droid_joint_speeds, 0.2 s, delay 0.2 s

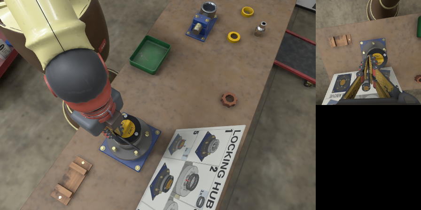R joints 41 14 31 88 -1 47 -27, 467 -376 190, 0 -1 -100, 23 97 -1, 4. Torso joints 259. Camera 629 -487 726, -13 38 -91, 94 35 1

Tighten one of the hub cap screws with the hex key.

[-0.01, -0.02, 0.01, 0.03, 0.02, -0.02, -2.03, 1.00, 0.000]
